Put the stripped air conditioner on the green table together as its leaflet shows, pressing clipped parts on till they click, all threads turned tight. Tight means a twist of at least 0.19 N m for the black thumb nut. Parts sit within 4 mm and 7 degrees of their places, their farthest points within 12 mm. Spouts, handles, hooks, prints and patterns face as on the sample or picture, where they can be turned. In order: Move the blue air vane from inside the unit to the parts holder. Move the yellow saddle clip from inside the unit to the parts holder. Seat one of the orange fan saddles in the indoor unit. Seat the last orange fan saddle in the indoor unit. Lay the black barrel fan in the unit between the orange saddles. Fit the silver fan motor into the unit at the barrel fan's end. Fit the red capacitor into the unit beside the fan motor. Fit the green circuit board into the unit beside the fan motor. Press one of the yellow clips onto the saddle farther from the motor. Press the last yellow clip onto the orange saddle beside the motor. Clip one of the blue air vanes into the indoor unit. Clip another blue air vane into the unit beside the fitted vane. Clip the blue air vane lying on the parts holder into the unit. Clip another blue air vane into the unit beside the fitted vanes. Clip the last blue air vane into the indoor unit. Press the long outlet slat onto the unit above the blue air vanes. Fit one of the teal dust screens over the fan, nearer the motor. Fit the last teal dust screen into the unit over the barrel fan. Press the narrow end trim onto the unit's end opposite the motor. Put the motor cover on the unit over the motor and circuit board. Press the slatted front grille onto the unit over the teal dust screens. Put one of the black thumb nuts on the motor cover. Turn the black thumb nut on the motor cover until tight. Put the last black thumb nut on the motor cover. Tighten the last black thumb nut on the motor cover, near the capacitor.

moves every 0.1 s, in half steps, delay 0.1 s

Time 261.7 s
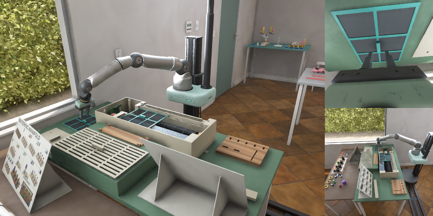C523 R372662595474594521437500422035e459580633

hold
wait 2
R498510502
R496520504502500502500
R494534506
R496542504
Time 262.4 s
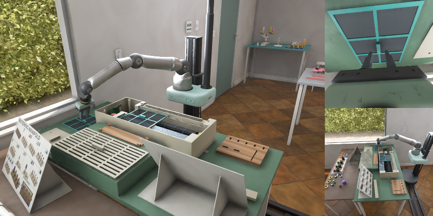C523 R372666596473594522437500422035e458583632

R496536504
R500522500
R500510500
hold
hold
